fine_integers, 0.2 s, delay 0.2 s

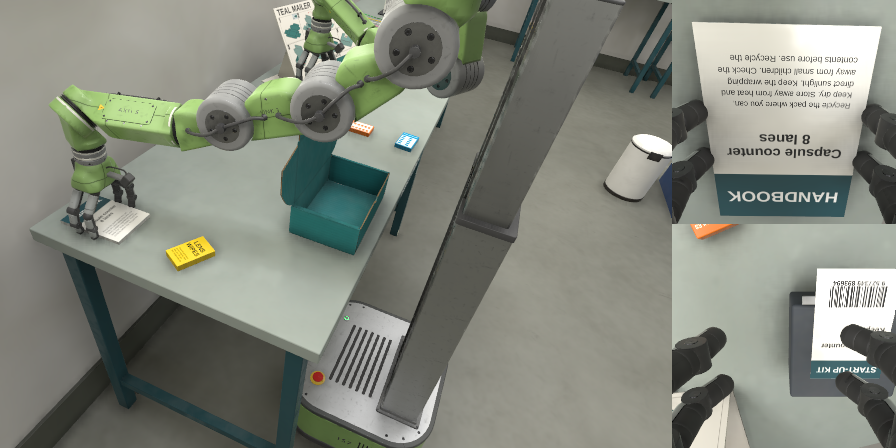R 467 -402 941, 0 0 -100, 31 95 0, 75, tips 19 -46 147, 18 45 146, -18 45 147, -18 -45 147. L 649 300 815, -1 0 -100, -5 100 0, 100, tips 18 59 147, 18 -58 147, -18 -58 147, -18 58 147. Base. Camera -25 844 1506, 20 -73 -65, -92 -37 13
46704,-40164,94108,4937,31025,34,7493,1863,-4553,14673,1842,4540,14637,-1842,4515,14684,-1842,-4511,14652,64914,29966,81495,772,-31352,-39,10033,1840,5852,14709,1842,-5781,14679,-1842,-5771,14670,-1842,5845,14667,0,0,0

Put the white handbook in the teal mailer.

46680,-40172,94116,4938,31022,42,7509,1863,-4536,14675,1842,4577,14637,-1842,4505,14663,-1842,-4517,14649,64945,29965,87903,779,-31358,-34,8533,1840,4968,14802,1842,-4306,14781,-1842,-4395,14764,-1842,4271,14772,-4,2,0
